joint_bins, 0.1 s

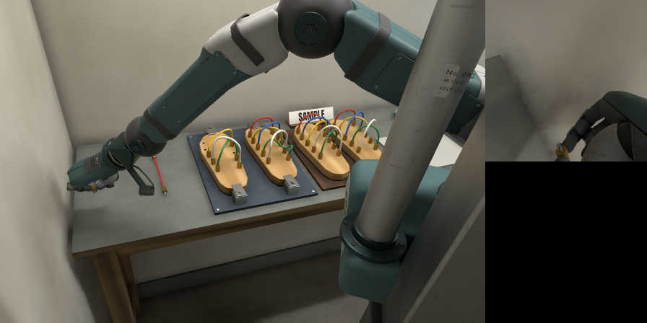R joints -91 59 79 -8 -42, 62 726 53, 40 31 -86, -54 84 5, 2, tips 17 34 106, 19 57 108, 6 45 64. Torso joints 683. Base. Camera -436 279 612, 77 18 -61, 27 -96 6

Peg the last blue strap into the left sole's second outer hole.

129 117 132 136 131 0 129 129 127 128 127 127 128 128 128 128 128 128 128
